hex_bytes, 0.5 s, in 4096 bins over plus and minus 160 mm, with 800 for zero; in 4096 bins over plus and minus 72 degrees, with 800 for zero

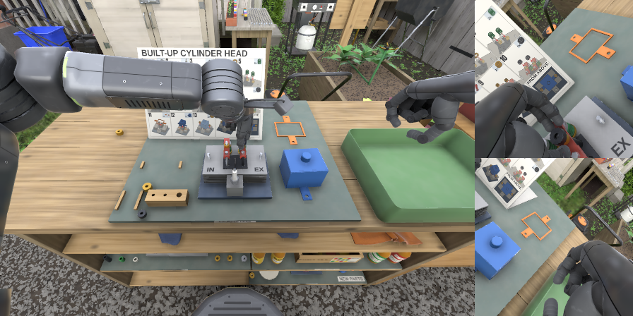R 324 247 298, 1 100 0, -26 0 97, 9, tips 17 29 107, 18 64 108, 6 44 74, -10 40 66, -21 39 59. L 14 350 391, 0 100 -1, -23 -1 -97, 25, tips 16 -27 124, 23 -66 125, 7 -67 125, -10 -41 64, -22 -39 58. Base. Head 0 45. Camera 496, 0 73 68, 100 0 0

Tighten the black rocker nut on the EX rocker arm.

7FC7FC800800800800E778008008008008008008008008008008008008008008007FE8017F8800803165BE77F27F980080080080080080080080180C81380980080F800800800800800
